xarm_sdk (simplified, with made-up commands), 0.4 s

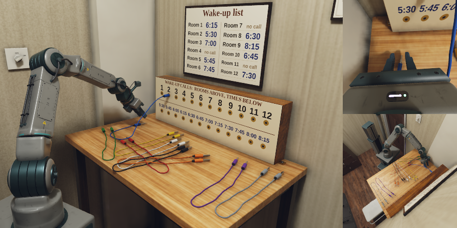R 719 71 56, 63 -17 -76, -26 -97 0, 29. Camera -378 -719 497, 83 47 -31, 49 -87 2
arm.set_servo_cartesian([719.4, 70.6, 56.4, 180.0, -40.4, -14.8])
arm.set_gripper_position(222)

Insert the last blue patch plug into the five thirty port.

arm.set_servo_cartesian([695.7, 85.8, 29.8, 180.0, -40.3, -27.4])
